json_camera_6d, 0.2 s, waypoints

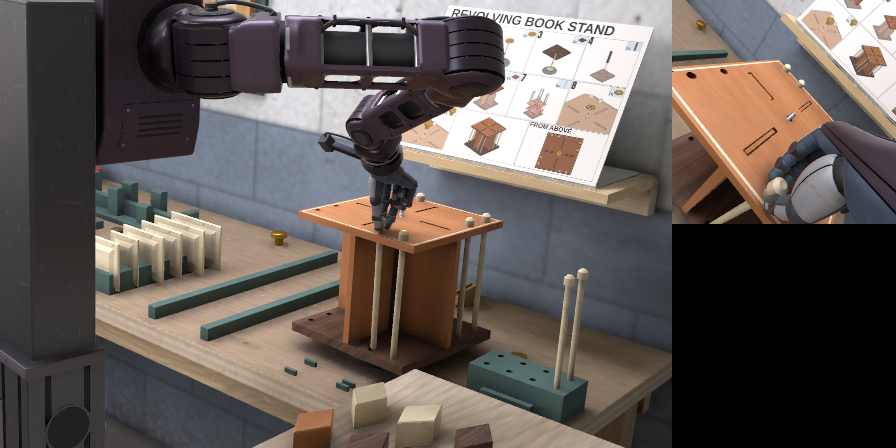R 74 -4 1614, -9 95 28, 49 -21 85, 9, tips 11 26 105, 20 48 105, 5 47 105, -8 36 47, -18 35 42. Base. Camera 696, 6 -96 -27
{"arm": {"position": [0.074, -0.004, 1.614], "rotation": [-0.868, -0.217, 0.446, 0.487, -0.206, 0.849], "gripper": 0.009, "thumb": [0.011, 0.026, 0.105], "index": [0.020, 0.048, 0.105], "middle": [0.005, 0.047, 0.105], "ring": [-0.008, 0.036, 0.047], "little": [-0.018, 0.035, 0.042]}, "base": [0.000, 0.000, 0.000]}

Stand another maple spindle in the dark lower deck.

{"arm": {"position": [0.073, 0.001, 1.615], "rotation": [-0.868, -0.218, 0.446, 0.487, -0.207, 0.848], "gripper": 0.016, "thumb": [0.011, 0.022, 0.105], "index": [0.020, 0.052, 0.105], "middle": [0.005, 0.052, 0.105], "ring": [-0.008, 0.036, 0.047], "little": [-0.018, 0.035, 0.043]}, "base": [0.000, -0.001, 0.000]}
